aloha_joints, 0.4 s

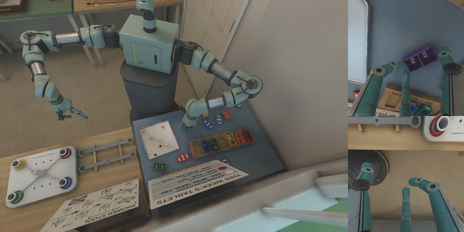R joints 96 65 -103 109 -120 99 -77, 443 -366 99, 0 0 -100, 1 -100 0, 62, tips 0 -85 146, 13 8 147, -14 8 147. L joints 102 68 -127 137 -130 82 -142, 319 314 35, 0 0 -100, -99 15 0, 61, tips 0 85 146, 13 -8 146, -13 -8 146. Torso joints 318. Base. Camera 759 252 959, -47 -4 -88, -22 97 7
[1.783, 1.186, -2.212, 2.383, -2.262, 1.431, -2.482, 0.43, 0.000, 0.085, 0.146, 0.013, -0.008, 0.146, -0.013, -0.008, 0.146, 1.682, 1.133, -1.801, 1.904, -2.094, 1.722, -1.343, 0.44, 0.000, -0.085, 0.146, 0.013, 0.008, 0.147, -0.014, 0.008, 0.147, 0.318, 0.000, 0.000, 0.000]

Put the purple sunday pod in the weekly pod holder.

[1.755, 1.180, -2.217, 2.369, -2.280, 1.410, -2.470, 0.43, 0.000, 0.085, 0.146, 0.014, -0.008, 0.147, -0.013, -0.008, 0.146, 1.682, 1.133, -1.801, 1.905, -2.094, 1.722, -1.343, 0.43, 0.000, -0.085, 0.146, 0.013, 0.008, 0.147, -0.014, 0.008, 0.147, 0.318, 0.000, 0.000, 0.000]
